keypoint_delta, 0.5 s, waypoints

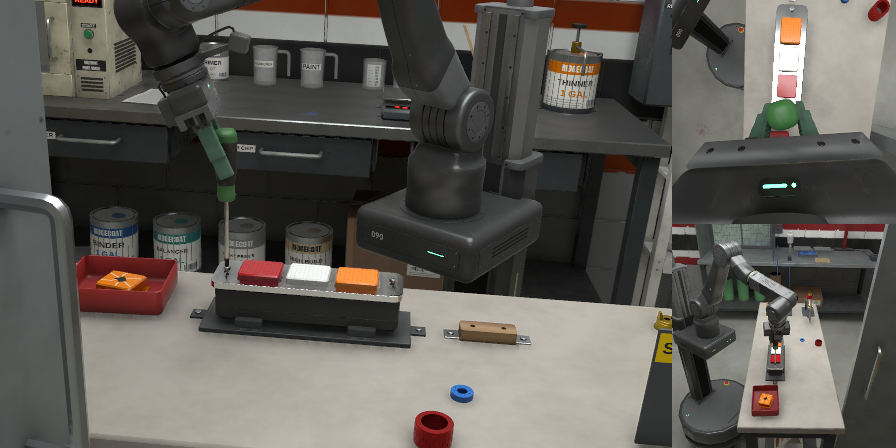R -137 312 1026, 41 91 2, 6 0 -100, 33. Base. Camera 546, 2 36 93, 100 -5 0

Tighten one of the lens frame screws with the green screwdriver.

R525503546493501383413501443 B500500500
